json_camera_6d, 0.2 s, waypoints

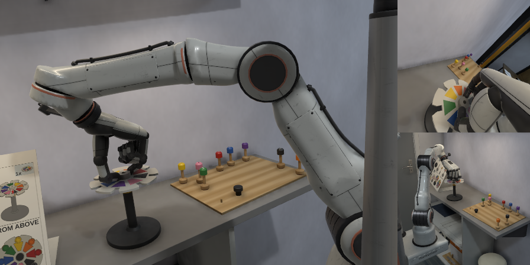R -185 116 833, 12 96 27, 64 -28 71, 14, tips 24 40 154, 25 87 156, 9 64 89, -14 61 80, -31 59 72. Base. Camera 469, -10 -96 -26
{"arm": {"position": [-0.185, 0.116, 0.833], "rotation": [-0.755, -0.090, 0.649, 0.645, -0.280, 0.711], "gripper": 0.014, "thumb": [0.024, 0.040, 0.154], "index": [0.025, 0.087, 0.156], "middle": [0.009, 0.064, 0.089], "ring": [-0.014, 0.061, 0.080], "little": [-0.031, 0.059, 0.072]}, "base": [0.000, 0.000, 0.000]}

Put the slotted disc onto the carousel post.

{"arm": {"position": [-0.184, 0.121, 0.834], "rotation": [-0.755, -0.091, 0.649, 0.645, -0.280, 0.711], "gripper": 0.000, "thumb": [0.024, 0.047, 0.152], "index": [0.026, 0.081, 0.153], "middle": [0.009, 0.064, 0.089], "ring": [-0.014, 0.061, 0.079], "little": [-0.030, 0.059, 0.072]}, "base": [0.000, 0.000, 0.000]}
